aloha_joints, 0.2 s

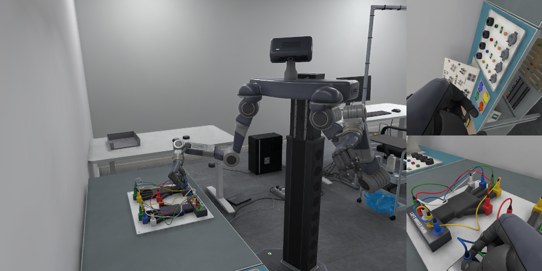R joints 56 23 -11 75 56 -98 -34, 429 -346 825, -10 61 -78, 99 17 1, 0, tips 19 37 125, 16 56 126, 7 45 63, -10 43 56, -22 42 51. L joints 96 44 -39 136 51 -104 -41, 320 449 1075, 20 61 -77, -95 31 0, 11, tips 15 -28 124, 15 -66 126, 6 -43 74, -10 -40 66, -22 -39 60. Torso joints 581. Base. Camera 1229 828 1451, -61 -76 -25, -77 63 -4
[1.672, 0.760, -0.679, 2.374, 0.885, -1.810, -0.713, 0.12, 0.015, -0.028, 0.124, 0.015, -0.066, 0.126, 0.006, -0.043, 0.074, -0.010, -0.040, 0.066, -0.022, -0.039, 0.060, 0.982, 0.405, -0.193, 1.304, 0.986, -1.715, -0.599, 0.00, 0.019, 0.037, 0.125, 0.016, 0.056, 0.126, 0.007, 0.045, 0.063, -0.010, 0.043, 0.056, -0.022, 0.042, 0.051, 0.581, 0.000, 0.000, 0.000]

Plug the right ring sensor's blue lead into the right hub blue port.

[1.666, 0.768, -0.678, 2.374, 0.886, -1.813, -0.705, 0.12, 0.015, -0.029, 0.124, 0.015, -0.066, 0.126, 0.006, -0.043, 0.074, -0.010, -0.040, 0.066, -0.021, -0.039, 0.059, 0.979, 0.402, -0.196, 1.288, 0.977, -1.709, -0.607, 0.00, 0.020, 0.073, 0.106, 0.024, 0.019, 0.104, 0.007, 0.045, 0.063, -0.010, 0.043, 0.056, -0.022, 0.042, 0.051, 0.580, 0.000, 0.000, 0.000]
